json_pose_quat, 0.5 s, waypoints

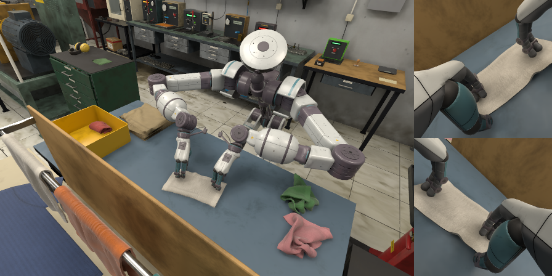R 749 -57 23, 8 4 -100, 90 43 9, 40, tips 21 28 153, 30 88 154, 6 89 154. L 690 124 23, 8 1 -100, -99 -14 -8, 40, tips 21 -28 153, 30 -88 154, 6 -88 154. Base. Camera 1312 462 825, -65 -45 -61, -60 80 5
{"right": {"position": [0.749, -0.057, 0.023], "rotation": [0.022, 0.531, 0.846, 0.037], "gripper": 0.040, "thumb": [0.021, 0.028, 0.153], "index": [0.030, 0.088, 0.154], "middle": [0.006, 0.089, 0.154]}, "left": {"position": [0.690, 0.124, 0.023], "rotation": [0.031, -0.754, 0.656, -0.026], "gripper": 0.040, "thumb": [0.021, -0.028, 0.153], "index": [0.030, -0.088, 0.154], "middle": [0.006, -0.088, 0.154]}, "base": [0.000, 0.000, 0.000]}

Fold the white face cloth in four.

{"right": {"position": [0.747, -0.059, 0.019], "rotation": [0.024, 0.531, 0.846, 0.043], "gripper": 0.025, "thumb": [0.022, 0.040, 0.151], "index": [0.030, 0.081, 0.153], "middle": [0.006, 0.084, 0.154]}, "left": {"position": [0.688, 0.123, 0.017], "rotation": [0.044, -0.753, 0.655, -0.039], "gripper": 0.034, "thumb": [0.021, -0.031, 0.153], "index": [0.030, -0.084, 0.155], "middle": [0.006, -0.086, 0.155]}}
